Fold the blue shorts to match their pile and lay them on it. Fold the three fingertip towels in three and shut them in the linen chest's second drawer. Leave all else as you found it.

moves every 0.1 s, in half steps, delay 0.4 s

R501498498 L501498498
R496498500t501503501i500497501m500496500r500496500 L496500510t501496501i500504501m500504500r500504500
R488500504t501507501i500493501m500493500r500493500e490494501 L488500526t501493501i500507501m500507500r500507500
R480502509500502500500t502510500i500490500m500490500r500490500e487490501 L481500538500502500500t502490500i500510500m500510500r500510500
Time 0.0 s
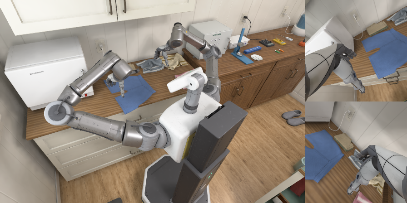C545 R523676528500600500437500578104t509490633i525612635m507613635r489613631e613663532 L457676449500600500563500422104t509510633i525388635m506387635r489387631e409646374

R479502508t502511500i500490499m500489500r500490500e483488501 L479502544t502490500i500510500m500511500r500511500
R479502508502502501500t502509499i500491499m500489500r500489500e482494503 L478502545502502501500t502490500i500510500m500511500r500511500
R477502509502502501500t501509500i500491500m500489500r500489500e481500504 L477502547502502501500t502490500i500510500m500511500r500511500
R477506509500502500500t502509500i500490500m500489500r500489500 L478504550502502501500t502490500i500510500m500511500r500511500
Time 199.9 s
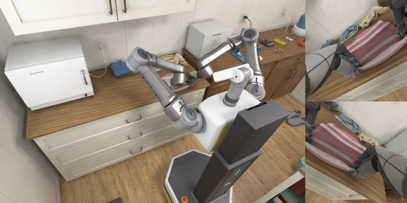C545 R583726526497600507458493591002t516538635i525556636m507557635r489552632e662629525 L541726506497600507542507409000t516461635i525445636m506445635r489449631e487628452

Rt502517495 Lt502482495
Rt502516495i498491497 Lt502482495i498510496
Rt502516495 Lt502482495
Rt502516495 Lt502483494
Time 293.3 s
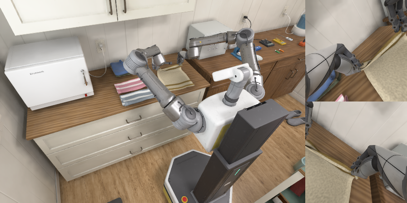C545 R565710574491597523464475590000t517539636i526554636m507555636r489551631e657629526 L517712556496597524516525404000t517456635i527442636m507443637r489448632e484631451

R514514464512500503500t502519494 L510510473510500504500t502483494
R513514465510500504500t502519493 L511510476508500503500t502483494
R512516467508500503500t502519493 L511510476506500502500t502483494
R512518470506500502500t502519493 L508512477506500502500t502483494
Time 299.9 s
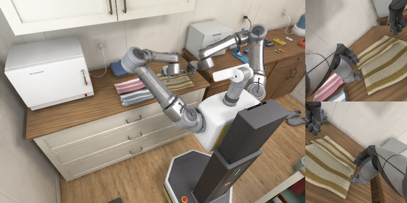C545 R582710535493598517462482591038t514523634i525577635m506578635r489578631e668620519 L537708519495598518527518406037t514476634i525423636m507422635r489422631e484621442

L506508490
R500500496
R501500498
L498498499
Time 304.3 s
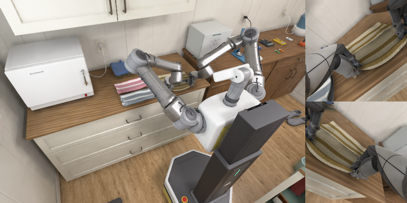C545 R585726527497600507463492593002t516536636i525553635m507554636r489553631e662627524 L541726512498600508528509405000t516462635i526446635m507445636r489449631e485629451

Rt502519495 Lt502481494
Rt502518495m500495498 Lt502481494
Rt502518495 Lt502481494
Rt502518494 Lt502481494
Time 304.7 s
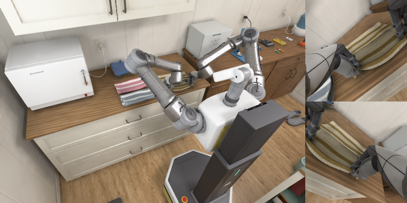C545 R585726527497600507463492593000t516538635i525553635m506553636r489552631e662627525 L541726512498600508528509405000t516462635i526446635m507445636r489449631e485629451

Rt502518494 Lt502481494
Rt502518494 Lt502481494
Rt502518494 Lt502481494
Rt502518494 Lt502481494
Rt502518494 Lt502481494
Rt502518494 Lt502481494
Rt502518494 Lt502481494
Rt502518494 Lt502481494
Rt502518494 Lt502481494
Rt502518494 Lt502481494
Rt502518494 Lt502481494
Rt502518494 Lt502481494
Rt502518494 Lt502481494
Rt502518494 Lt502481494
R502500501t502518494 L498500499t502481494
R502490501498500499500t502518495 L497490501497498501500t502481494
R499478502497502498500t502518494 L499478502496498500500t502481494
R499468502t502518494 L499470502497498498500t502482494
R498466503497502498500t502518494 L498466503497498498500t502482494
R497468505t502518494 L498468506497500498500t502482494
R498470511494500498500t502518494e514486490 L496470510494500498500t502482494
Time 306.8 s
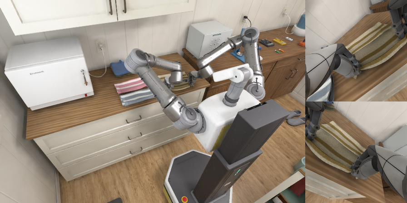C545 R585726527497600507463493593000t516538635i525553635m506554636r489552631e662627524 L541726512498600507529508405000t516462635i526446635m507445636r489449631e485628451

R495468516489500498500t502518494 L495468516490500496500t502482494
R493466519486500496500t502518494 L494466520489500495500t502482494
R492470523487500494500t502518494 L490470522486500496500t502482494
R491474530487500494500t502518494 L489474529484500495500t502482494
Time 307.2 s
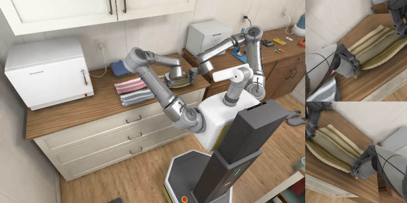C545 R584718529499600504465496593000t516538635i525554635m506554636r489552631e666622521 L541718513499600504530504405000t516462635i526446635m507445636r489449631e485624447

R490478531484500495500t502518494 L487478532484500495500t502482494
R487482535484500495500t502518494 L486484534484500495500t502482494e503512514
R486486536484500495500t502518494 L486486536484500495500t502482494
R486490536484500495500t502518494 L485488538484500495500t502482494
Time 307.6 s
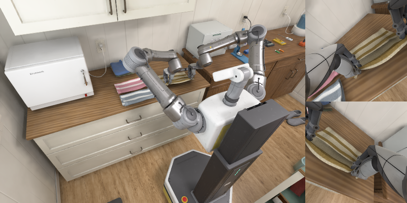C545 R583712532502600495465505593000t516538635i525553635m506554636r489552631e669621520 L539712517501600495530495405000t516462635i526446635m507445636r489449631e484623445

R487496539484500495500t502518494 L485496538484500495500t502482494
R487502539484500495500t502518494 L485502538484500495500t502482494
R488506537484500495500t502518494 L485506538484500495500t502482494
R487510535484500495500t502518494 L486510536484500495500t502482494
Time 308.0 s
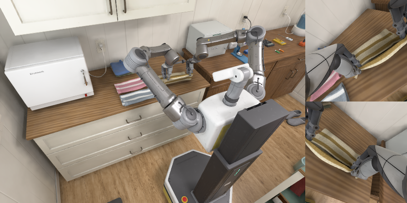C545 R580708540507598483465518592000t516538635i525553635m506554636r489552631e668624522 L537708525505598483530482406000t516462635i526446635m507445636r489449631e485626448

R487514535485500493500t502518494 L486514534484500495500t502482494
R488516533487500494500t502518494e463528517 L487516532487500494500t502482494
R489516529489500495500t502518494e465526513 L489516529490500496500t502482494
R491518525492500497500t502518494 L489518524492500497500t502482494
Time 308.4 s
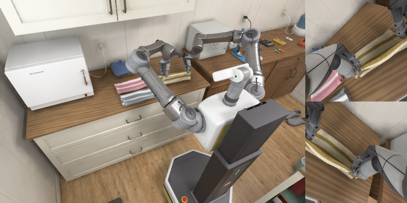C545 R577708548511595471466531589000t516538635i525553635m506553636r489552631e664629525 L533708533509595470529469409000t516462635i526447635m507445636r489449631e487632455

R493518522494500498500t502518494 L490518522494500498500t502482494
R493520522494500498500t502518494 L492520521494500498500t502482494
R493522519495500497500t502518494 L493522519494500498500t502482494
R494522517495502497500t502518494 L492522516494500498500t502481494
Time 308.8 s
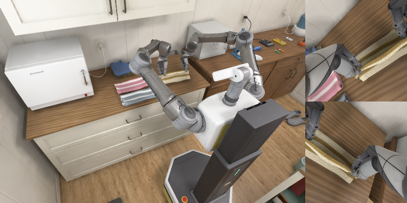C545 R574712556516590460468543584000t516537635i525553635m506553636r489552631e656637529 L531712541513590459527457414000t516462635i526447635m507446636r489449631e491641464

R496520514494500498500t502518494 L493522515496500500500t502481494
R499516509t502518495 L495516508498500499500t502481494
R501506503500500500500t502518495 L499506502498500499500t502481494
Rt502518494 Lt502481494
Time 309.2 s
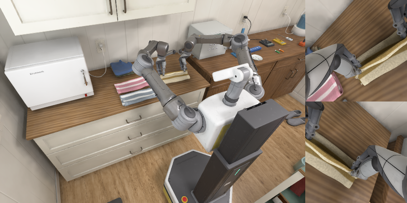C545 R573717561517588455469548582000t516537635i525553635m506553636r489552631e651642532 L529717546515588454526452416000t516462635i526447635m507446636r489449631e494647469

R499498497t502518494 Lt502481494
Rt502518494 Lt502481494
Rt502515495i498494498m500498498r500503501 L498500499t502484495i497506498m500503498r500497500
R500498500t500502498i500508501m500511500r500509501 L497498501t500495497i499495500m500494499r500489501
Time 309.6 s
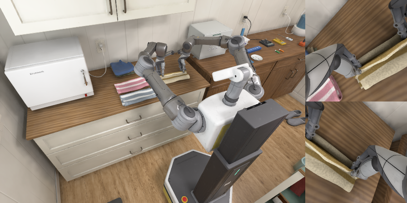C545 R572720563517586453469550581000t516537636i525553635m506553636r489552631e650644532 L528720548516586452526449418000t516462635i526447635m507446636r489449631e496650470

R499496502t498487499i501523501m500527502r500526501 Lt499507499i500483502m500489499r500483501
R499496502t497481499i500525500m500527500r500528500 L499496502t498512499i500485500m500484500r500481501
R499494502t497481500i499522499 L499494502t498514500i499482499m500486500r500488499
R499492502t498490499i499513498r500510499 L499492502t499507500i499491499m500490501r500492499
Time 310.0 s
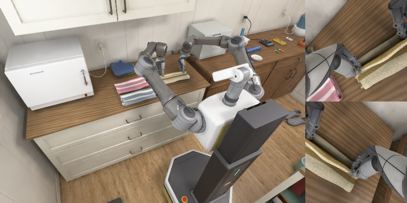C545 R572720563517587453469550581000t516537636i525553635m506553636r489552631e650644532 L528720548516586452526450418000t516462635i526446635m507446636r489449631e496650470

R498490503 L498490503m500495500r500496499
R496488507i500502499 L496490507
R495486508 L495488508i500501500
R495484508 L495484508
